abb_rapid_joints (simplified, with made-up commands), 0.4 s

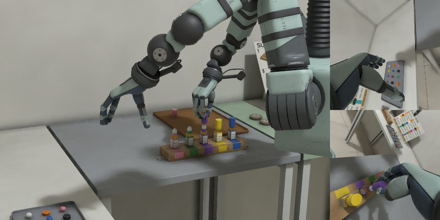R joints 145 5 -30 120 -55 -21 -76, 411 -221 927, 0 -1 -100, 33 95 -1, 13, tips 13 25 104, 21 50 105, 5 51 105, -8 36 47. L joints 170 -13 -36 129 -34 -11 -11, 433 288 1053, 0 0 -100, -100 0 0, 81, tips 13 10 103, 18 -89 104, 3 -89 105, -11 -90 102. Torso joints 681. Base. Camera -109 1373 1444, 36 -89 -29, -92 -38 0
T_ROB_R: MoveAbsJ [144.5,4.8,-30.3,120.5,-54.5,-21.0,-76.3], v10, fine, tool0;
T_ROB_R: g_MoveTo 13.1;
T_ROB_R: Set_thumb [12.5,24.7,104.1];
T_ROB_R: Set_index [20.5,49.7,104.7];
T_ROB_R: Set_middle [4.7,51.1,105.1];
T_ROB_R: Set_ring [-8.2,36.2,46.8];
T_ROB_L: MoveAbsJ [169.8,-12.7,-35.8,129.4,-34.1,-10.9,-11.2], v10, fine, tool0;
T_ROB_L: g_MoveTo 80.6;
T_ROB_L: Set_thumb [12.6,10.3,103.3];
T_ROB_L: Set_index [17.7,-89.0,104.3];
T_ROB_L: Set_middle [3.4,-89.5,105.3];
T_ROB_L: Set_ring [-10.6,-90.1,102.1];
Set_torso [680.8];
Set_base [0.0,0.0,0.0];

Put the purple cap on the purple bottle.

T_ROB_R: MoveAbsJ [142.8,5.3,-29.9,119.9,-54.2,-19.9,-77.0], v30, fine, tool0;
T_ROB_R: g_MoveTo 0.0;
T_ROB_R: Set_thumb [13.8,40.4,99.0];
T_ROB_R: Set_index [18.9,42.4,102.0];
T_ROB_R: Set_middle [4.5,42.4,101.2];
T_ROB_R: Set_ring [-8.2,36.2,46.7];
Set_base [0.0,0.1,0.0];
